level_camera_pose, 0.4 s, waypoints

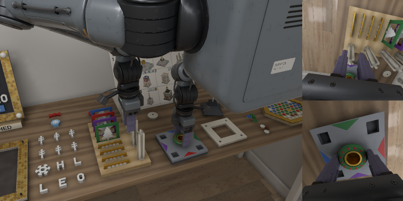R 135 700 788, 0 100 0, 35 0 -94, 66. L -63 561 691, 0 100 0, -35 0 94, 26. Base. Camera 749, 1 55 83, 100 -2 0
R534675447500600500535500406066 L484640423500600500465500594026 B500500500

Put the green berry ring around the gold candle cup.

R534677447500600500535500406058
